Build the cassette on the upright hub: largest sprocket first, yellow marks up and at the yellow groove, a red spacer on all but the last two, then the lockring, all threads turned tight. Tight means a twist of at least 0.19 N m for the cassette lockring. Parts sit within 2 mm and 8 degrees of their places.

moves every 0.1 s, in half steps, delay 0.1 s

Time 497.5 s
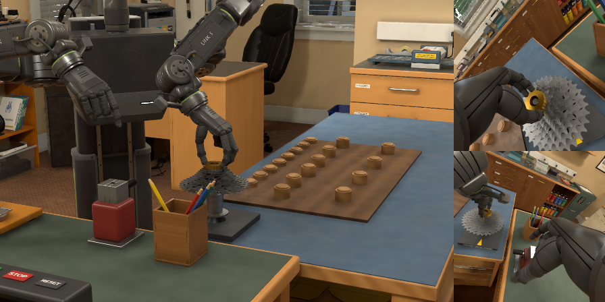C515 R439580605522595520569500428048t512498605i512580605m505537562r492534555l482532550e343551637 L493605614500600500413500549033t513483604i520437605m505438605r492466553l483467548e512525681

L504498501498634501500t503473492r500500498l500500498
L502498501496634499500t503475492i498513497m500511497r500500498l500500498
L502498501496634499500t502477493i498512497m500510497r500500498
L502498501496634499500t501478494i499511498m500509498r500499498l500500498
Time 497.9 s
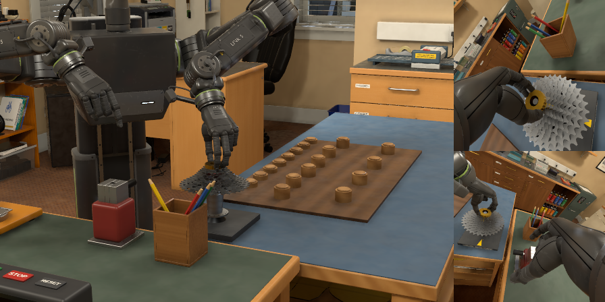C515 R439580605521596520569500428048t512498605i512580605m505537562r492534555l482532550e343551637 L494605613500600501467499594033t513483605i520437605m505438605r492466550l482467546e531533690

L502498501498634501500t501480495r500499498l500499498
L501498498495634503500t501481495
L501498498497634503500r500499499
L499500498497634503500t498482495l500499499
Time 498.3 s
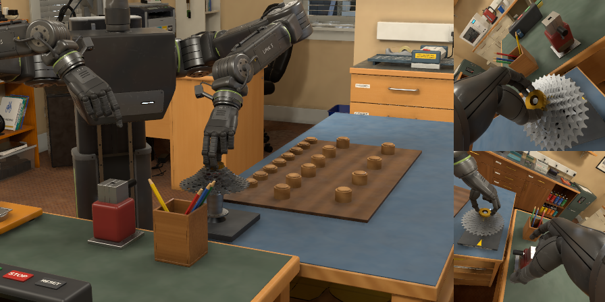C515 R439580605521596520569500428048t512498605i512580605m505537562r492534555l482532550e343551637 L494605613501600502538498592033t515483604i520436605m505437605r492466548l482466544e541542696

L498500499496636505500t495481495r500499499e483586450
L495502505498638506500i499513497
L494504507498632506500t499486497i499512498r500499499l500499500e442548424
L494504509500598506500t499487497e447528438
